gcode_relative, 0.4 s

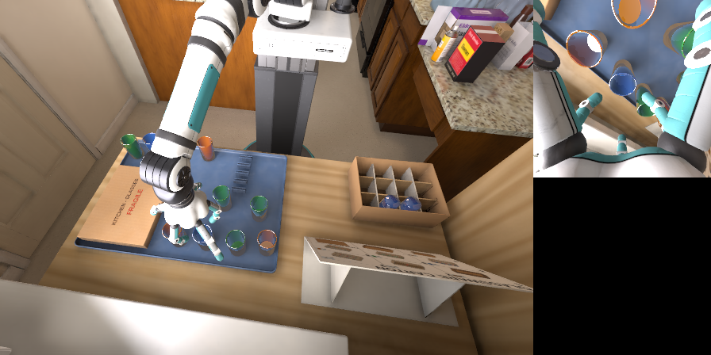R 752 -168 934, 0 0 -100, 10 99 0, 158, tips 0 -118 127, 111 -36 129, 25 35 147, -69 95 129, -41 -13 147. Base. Camera 986 47 1552, -56 -6 -83, -14 99 2

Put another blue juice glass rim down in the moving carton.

G91 G1 X-0.5 Y0.4 Z-10.0
